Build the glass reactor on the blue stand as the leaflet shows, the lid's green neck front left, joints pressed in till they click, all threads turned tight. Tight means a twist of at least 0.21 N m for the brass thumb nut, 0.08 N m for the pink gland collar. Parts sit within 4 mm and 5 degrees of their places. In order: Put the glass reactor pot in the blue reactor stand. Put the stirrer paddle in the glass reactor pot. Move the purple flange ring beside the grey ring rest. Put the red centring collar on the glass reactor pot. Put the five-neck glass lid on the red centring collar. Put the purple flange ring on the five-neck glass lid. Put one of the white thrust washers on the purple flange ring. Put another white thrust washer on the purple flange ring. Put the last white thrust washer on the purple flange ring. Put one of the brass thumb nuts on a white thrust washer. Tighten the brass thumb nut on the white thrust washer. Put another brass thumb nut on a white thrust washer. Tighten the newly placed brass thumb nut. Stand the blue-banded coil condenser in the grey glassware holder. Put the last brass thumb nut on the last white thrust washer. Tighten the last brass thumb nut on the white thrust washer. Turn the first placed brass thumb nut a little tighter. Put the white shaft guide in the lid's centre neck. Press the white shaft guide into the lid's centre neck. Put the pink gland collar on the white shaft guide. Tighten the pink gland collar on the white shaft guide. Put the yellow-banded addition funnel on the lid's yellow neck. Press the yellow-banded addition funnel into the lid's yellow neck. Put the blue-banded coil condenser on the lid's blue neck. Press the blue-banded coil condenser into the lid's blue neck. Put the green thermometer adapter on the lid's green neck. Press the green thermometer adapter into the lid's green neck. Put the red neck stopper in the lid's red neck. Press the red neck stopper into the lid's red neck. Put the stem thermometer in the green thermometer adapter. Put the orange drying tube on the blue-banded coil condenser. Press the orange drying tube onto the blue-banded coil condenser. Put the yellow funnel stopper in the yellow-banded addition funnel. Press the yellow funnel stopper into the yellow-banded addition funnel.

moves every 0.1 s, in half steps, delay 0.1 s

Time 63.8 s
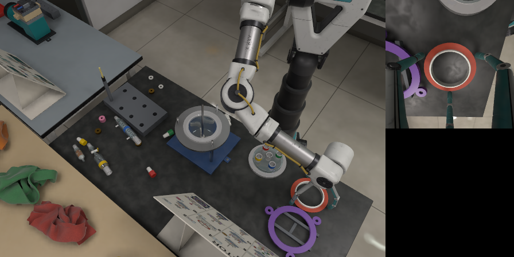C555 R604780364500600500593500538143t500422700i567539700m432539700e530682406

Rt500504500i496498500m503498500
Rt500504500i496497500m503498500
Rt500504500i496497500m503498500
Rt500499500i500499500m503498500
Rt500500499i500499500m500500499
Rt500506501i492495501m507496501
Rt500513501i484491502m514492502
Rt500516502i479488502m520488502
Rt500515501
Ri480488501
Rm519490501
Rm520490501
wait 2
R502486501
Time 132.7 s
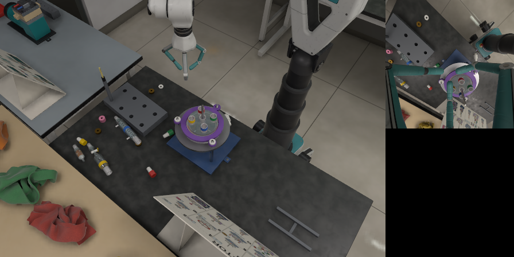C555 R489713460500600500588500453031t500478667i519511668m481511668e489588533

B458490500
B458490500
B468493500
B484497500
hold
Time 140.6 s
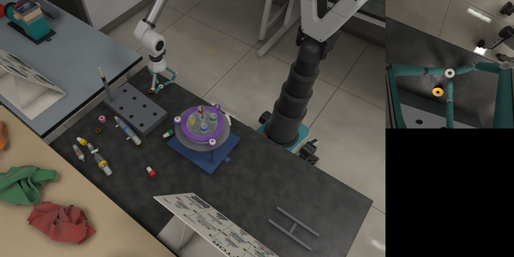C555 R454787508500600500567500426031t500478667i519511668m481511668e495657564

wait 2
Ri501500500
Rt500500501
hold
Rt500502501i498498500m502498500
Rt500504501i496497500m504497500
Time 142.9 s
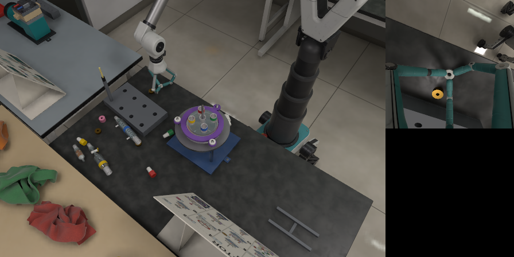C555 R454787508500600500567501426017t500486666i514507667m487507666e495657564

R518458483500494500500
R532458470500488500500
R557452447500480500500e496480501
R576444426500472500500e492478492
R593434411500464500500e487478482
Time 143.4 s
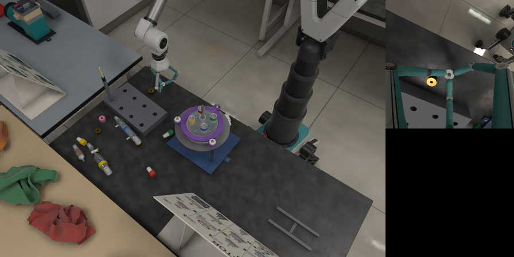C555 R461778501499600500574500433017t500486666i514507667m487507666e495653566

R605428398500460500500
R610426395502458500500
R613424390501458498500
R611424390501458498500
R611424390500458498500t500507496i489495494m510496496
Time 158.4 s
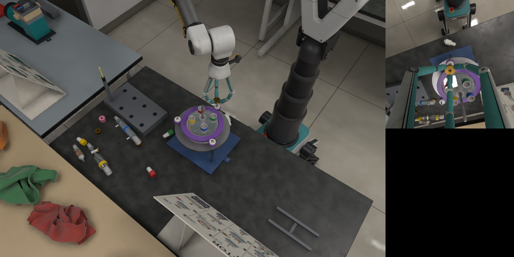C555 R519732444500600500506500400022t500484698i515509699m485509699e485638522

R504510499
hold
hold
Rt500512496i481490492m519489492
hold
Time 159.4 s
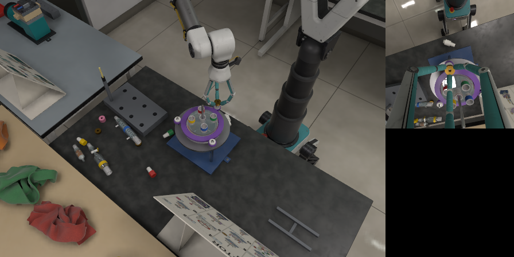C555 R519735444501600500506500400022t500483698i515509699m484509699e485639522

R502514501
R504510501500504502500
R504506499500524500500
R502502501500550500500
R502498501500586500500e500504508
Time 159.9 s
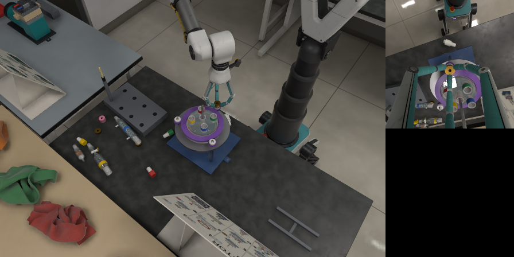C555 R519738444500600500501500400022t500483698i515509699m484509699e485640522

R504498501498616500500
R504498499498638500500
R504498499498648500500
R504498499500652500500e500510508
R504498499500652500500
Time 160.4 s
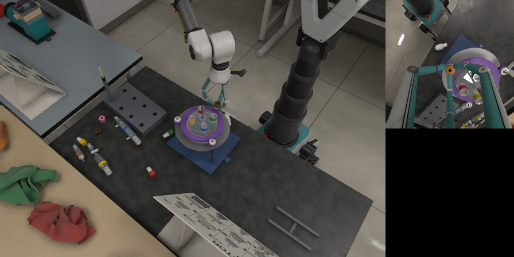C555 R519738444500600499428499431022t500483698i516509699m485509699e485642523

R503498497500652500500
R503498497498654500500
R504498499498654500500e500512510
R502498500498654500500
R501498498498652500500
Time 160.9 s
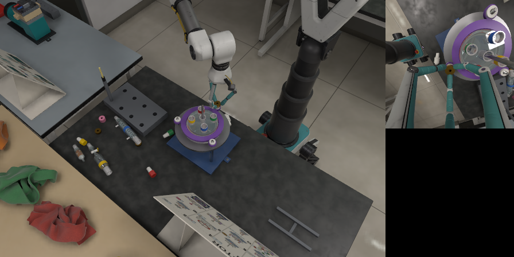C555 R519738444499600499404500528022t500483698i515508699m485509699e485645523

R501498498498652500500
R501498498498652500500e501514506
R501498498500654500500t500512497i480491493
R501498498500654500500
R502498500500654500500e501512506
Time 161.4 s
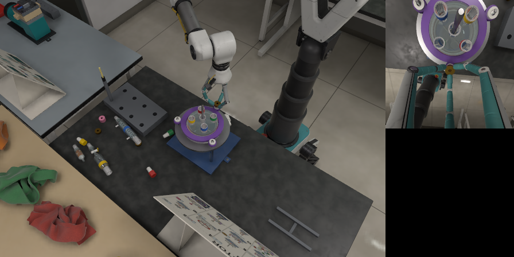C555 R519738444499600500475500597022t500483699i515509699m485509699e486648523

R500500500498654500500
R500500500498654500500
R500500500498652500500
R502498500500652500500e502516508
R502498501500652500500
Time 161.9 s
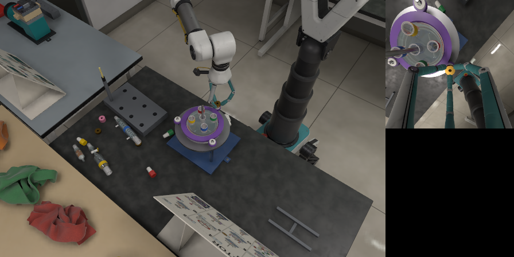C555 R519738444499600500570501571022t500484699i515509699m484510699e486651524

R502498501500654500500
R502500501500654500500
R502500501500654500500e502516510
R502500501500654500500
R502498501500650500500
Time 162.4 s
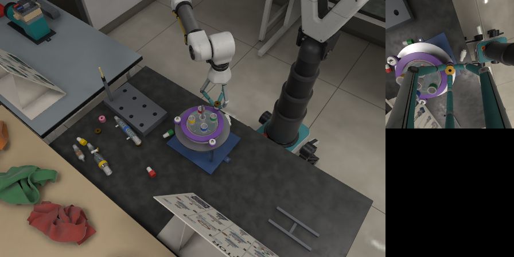C555 R519738444500600501597501475022t500484699i515509699m484509699e487654525

R502498501500630500500
R502498501500604500500
R502498501500566500500
R502498500500536502500
hold
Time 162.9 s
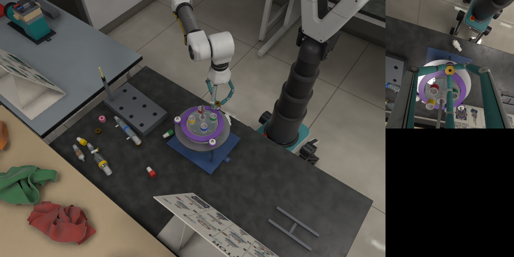C555 R519738444500600501554500416022t500484699i515509699m485510699e487657526

Ri480490492m518487493
hold
hold
R502498500500476500500t500509497i484492494m514491494
R502498500500450500500t500503499i495497498m505497498e497488505
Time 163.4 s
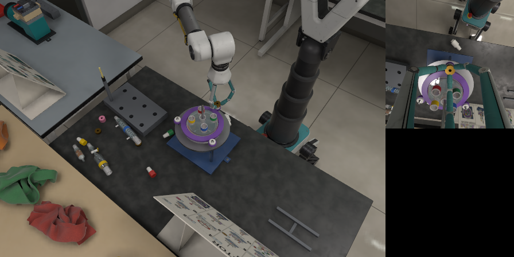C555 R519738444500600501551501414022t500484699i515509699m484509699e487657526

R502498500500412500500t500499500i501500500m500501500
R502496500500382500500t500499500i502500500m500502500
R502496500500362500500t500498500i502500500m499502500
R504496499500352500500t500498500i502500500m498502500e496480501
R504496499500348500500t500497500i503501500m497502500
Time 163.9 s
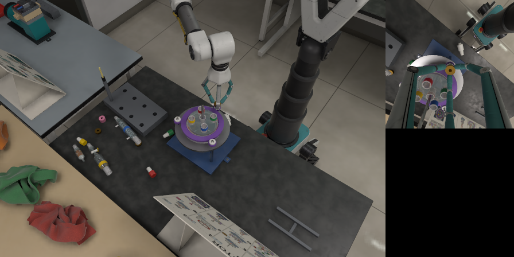C555 R518738444500600500593501464027t500481699i517511699m482510699e487654525

R504496499500348500500t500497500i502501500m498501500
R504498499500346500500t500497500i502501500
R504498499500346500500t500498500i501500500e496478501
R504498499500346500500
R504498501500348500500t500499500
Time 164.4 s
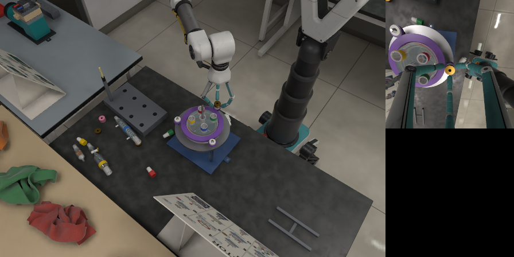C555 R519737444500600500578500562034t500477699i520512699m480512699e486650524

R502498500500348500500
R502498500500348502500
R502498500500346502500
R502496500500346502500e498482500
R504498499502346500500
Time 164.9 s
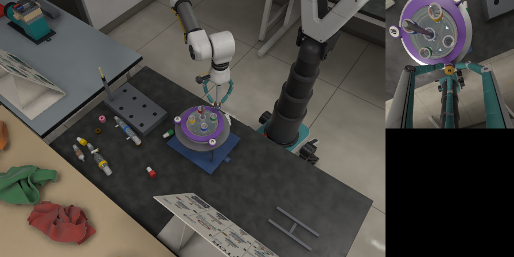C555 R519738444499600500486500599034t500476699i520512699m480512699e485647524

R504496499502346500500
R504498501502348500500
R502498500500348500500
R502498501500348500500e499484502
R502498501500346500500
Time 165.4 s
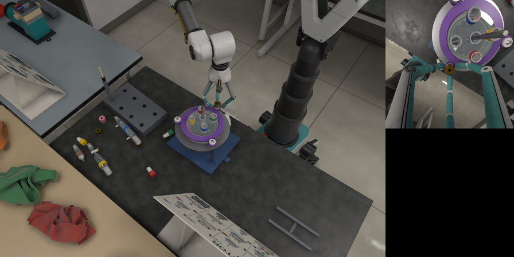C555 R519737444499600500408500538034t500476699i520512699m480512699e485645523

R502498500500346500500
R502498500502346500500
R502498501502346501500
R502498500502348501500e499484496
R504496499500348500500
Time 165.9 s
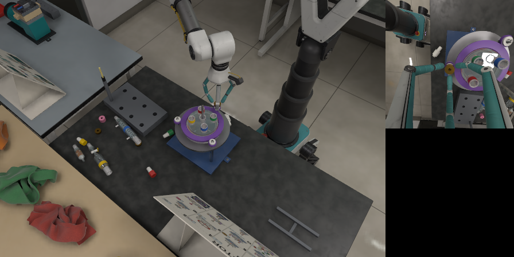C555 R519738444499600500421500439034t500476699i520512699m480512699e485642522

R504498499500350500500
R504498499500370500500
R502498500500396500500
R502498500500434502500
R502498500500464502500
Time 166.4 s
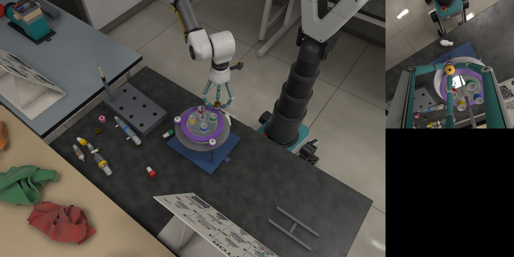C555 R519737444500600500497499400034t500476699i520512699m480512699e485640522

hold
hold
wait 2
Rt500502500i498499500m502499500
Rt500504500i496498500m504498500
hold
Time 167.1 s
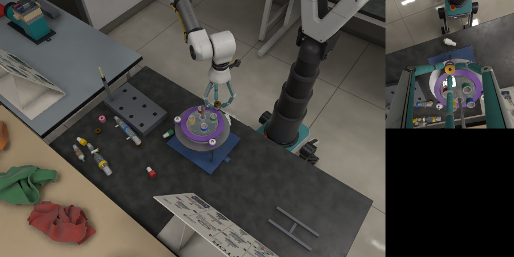C555 R519737444499600500508500400032t500478699i519511699m481511699e485640522

Rt500504500i496498500m503498500
Rt500504500i501500500m503498500
Rt500499500i501500500m503498500
Rt500499500i499499500m500499500
Rt500506498i491495497m507496497
Rt500511497i485491495m512493495
Rt500509498i488493496m511494496
R504498501500504500500t500510497i486492495m512493496
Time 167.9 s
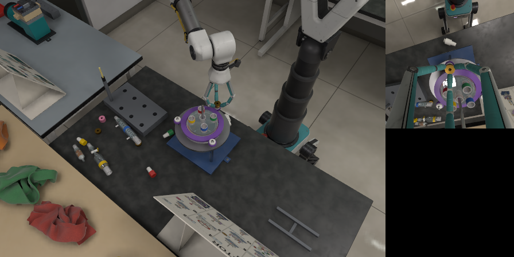C555 R519738444499600500507500400023t500482699i516510699m486509699e485640522

R504496501502524500500
R504496501502550500500
R504498501500586500500i487491495m512492495e500500502
R504498499500616500500
R504498499500638500500
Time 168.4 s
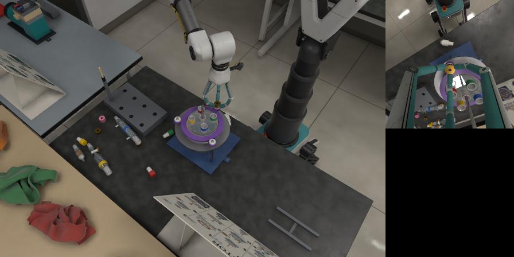C555 R519738444499600500470500405023t500482699i516510699m486509699e485640521

R504498499500648500500t500510497i486491495m513491495
R504496499500652502500i485491495
R504496499500652502500t500511497
R504498499500652502500m514491495e501510504
R504498499500652500500t500512496i484489494m515490494
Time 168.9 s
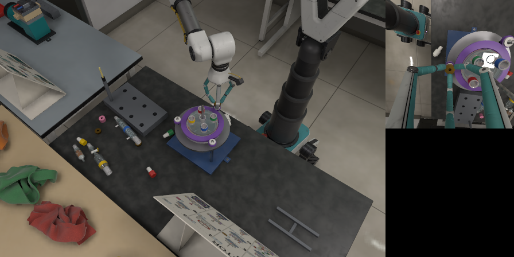C555 R519738444500600502403500475023t500482699i516510699m486509699e485643522

R504498499500654500500t500513496i483489494m516489494
R504498499500654500500t500514495i482488493m517489493
R502498500500654502500
R502496500500652502500e501510512
R502498500502652501500m518489493
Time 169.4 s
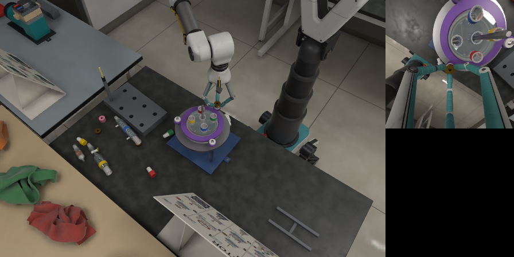C555 R519738444501600501429500571022t500482698i515510699m486508699e485646523

R502498500500652500500
R502498500500654500500
R502498500500654502500e501510512
R502498500502654501500
R502496500502652501500
